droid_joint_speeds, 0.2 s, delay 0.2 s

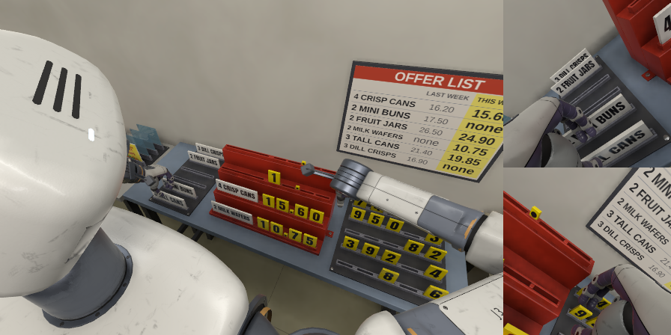R joints 87 50 -100 113 -137 66 -102, 571 -184 974, 5 0 -100, 100 -2 5, 26, tips 15 26 124, 23 67 126, 7 68 125, -10 40 66, -21 39 59. L joints 75 89 -107 117 36 -33 59, 451 414 887, 4 0 -100, -100 1 -4, 26, tips 15 -26 124, 24 -67 126, 7 -67 125, -10 -40 66, -22 -39 59. Torso joints 744. Base. Camera 25 -206 1571, 64 37 -67, 44 -90 -8

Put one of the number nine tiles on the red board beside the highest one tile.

[-0.22, -0.14, -0.05, -0.66, -0.02, -0.49, -0.23, 0.72, 0.000, 0.000, 0.000, 0.000, 0.000, 0.000, 0.000, 0.000, 0.000, 0.000, 0.000, 0.000, 0.000, 0.000, 0.000, 0.00, 0.01, 0.00, 0.01, -0.01, 0.00, 0.00, 0.73, 0.000, 0.000, 0.000, 0.000, 0.000, 0.000, 0.000, 0.000, 0.000, 0.000, 0.000, 0.000, 0.000, 0.000, 0.000, 0.000, 0.000, 0.000, 0.00]
